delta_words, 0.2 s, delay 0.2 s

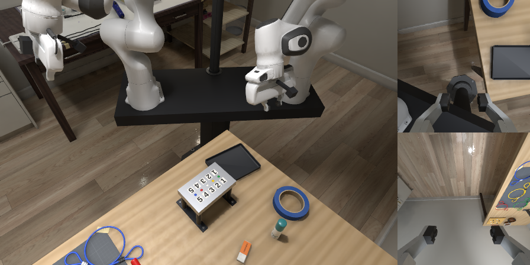R -435 416 622, -29 93 -23, 62 0 -78, 80. L 272 623 699, 20 91 -36, -86 -1 -50, 40. Camera 799, 0 74 67, 100 0 0

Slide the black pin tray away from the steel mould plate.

R right 0 tipaway 0 L right 4 up 5 away 5 tipaway 0
